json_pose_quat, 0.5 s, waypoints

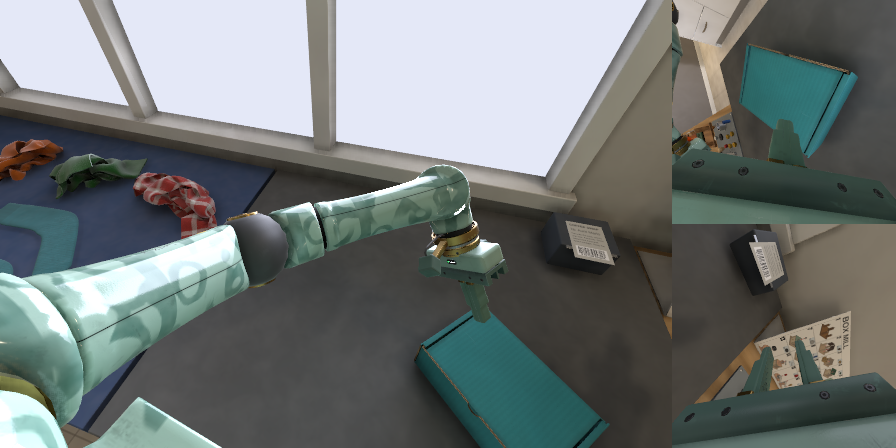R 621 -410 157, 90 -7 -42, 42 -2 91, 31. L 469 -71 145, -32 -55 -77, 38 67 -64, 0. Base. Head 25 46. Camera 128 33 630, 63 29 -72, 42 -91 0
{"right": {"position": [0.621, -0.410, 0.157], "rotation": [0.396, 0.613, 0.579, 0.363], "gripper": 0.031}, "left": {"position": [0.469, -0.071, 0.145], "rotation": [0.089, -0.241, -0.910, 0.326], "gripper": 0.000}, "base": [0.000, 0.000, 0.000], "head": [0.429, 0.801]}

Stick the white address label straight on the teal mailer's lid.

{"left": {"position": [0.469, -0.071, 0.144]}, "base": [0.007, -0.015, 0.183]}
